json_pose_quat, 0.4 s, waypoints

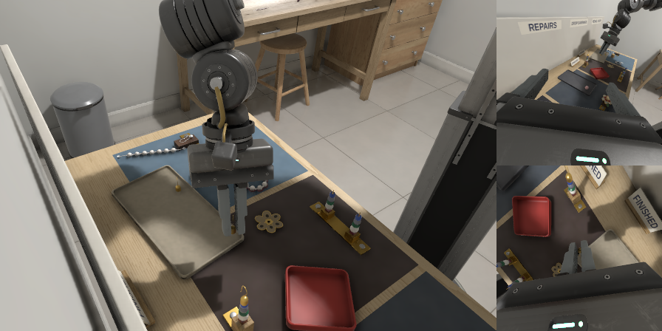R 567 -238 85, 24 29 -93, 78 -62 1, 9. L 604 259 214, 24 -94 -24, -97 -23 -7, 110. Base. Camera 842 -10 507, -61 -46 -65, -63 77 4
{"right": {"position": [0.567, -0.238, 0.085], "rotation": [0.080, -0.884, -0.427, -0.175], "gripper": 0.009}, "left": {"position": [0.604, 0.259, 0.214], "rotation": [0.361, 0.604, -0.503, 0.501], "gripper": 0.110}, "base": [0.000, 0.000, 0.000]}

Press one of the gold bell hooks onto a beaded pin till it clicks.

{"right": {"position": [0.461, -0.161, 0.106], "rotation": [0.121, -0.766, -0.613, -0.150], "gripper": 0.000}}
